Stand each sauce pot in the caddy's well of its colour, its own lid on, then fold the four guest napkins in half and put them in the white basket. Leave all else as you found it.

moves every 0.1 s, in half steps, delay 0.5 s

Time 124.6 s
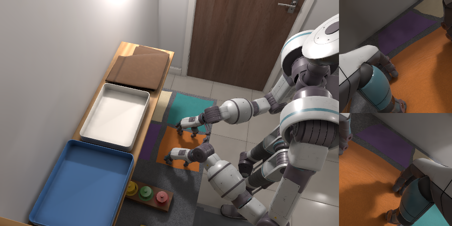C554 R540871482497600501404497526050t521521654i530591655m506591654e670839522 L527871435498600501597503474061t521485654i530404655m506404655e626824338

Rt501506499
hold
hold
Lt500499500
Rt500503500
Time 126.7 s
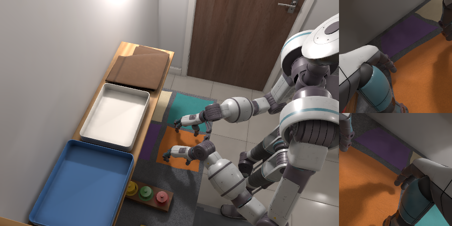C554 R540865482497600501404497526088t521504653i530612655m505612654e669840521 L527865435497600501597503474089t521497653i530388655m506388655e625824338

R500502500
hold
hold
R500504500 L502502500
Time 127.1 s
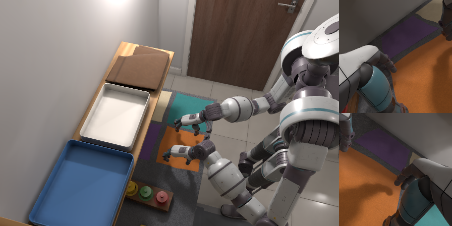C554 R540864482497600501404496526088t521504654i530612655m505612654e669839522 L527864435497600501597503474089t521497653i530388655m506388655e625824337

R500506500 L502506500
R502512502 L504512500
R502516502 L506516501
R502518502500500498500 L508518503500500498500
R502516500 L506518503
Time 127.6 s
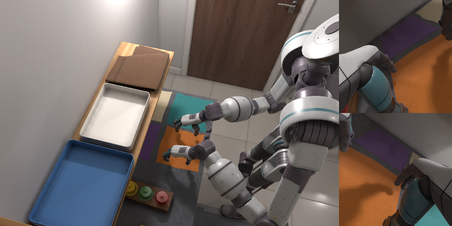C554 R540864482497600501404497526088t521504654i530612655m505612654e668839522 L527864435497600501597503474089t521497653i530388655m506388655e625824337

R502512500 L504514500
R502510500 L502510500
R500508502498500500500 L500508500e496498496
R500512500 L500512500
